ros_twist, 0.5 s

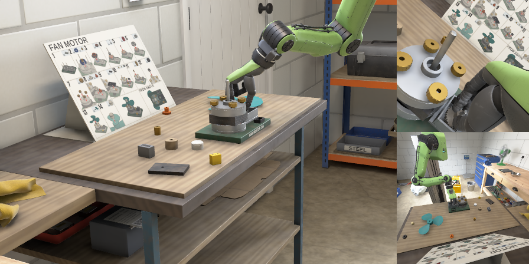R 387 -359 69, 0 0 -100, 67 -74 0, 6, tips 15 34 124, 24 53 126, 6 56 125, -10 43 56. Base. Camera 1243 1013 491, -45 -85 -29, -88 48 -4

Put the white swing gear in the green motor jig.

twist: {linear: {x: 0.000, y: 0.000, z: 0.000}, angular: {x: 0.00, y: 0.00, z: 0.00}}
gripper: {position: 0.015}
thumb: {thumb_x: 0.000, thumb_y: -0.015, thumb_z: 0.002}
index: {index_x: -0.001, index_y: 0.014, index_z: 0.002}
middle: {middle_x: 0.000, middle_y: 0.015, middle_z: 0.002}
ring: {ring_x: 0.000, ring_y: 0.000, ring_z: 0.000}
cmd_vel: {linear: {x: 0.000, y: 0.000}, angular: {z: 0.000}}
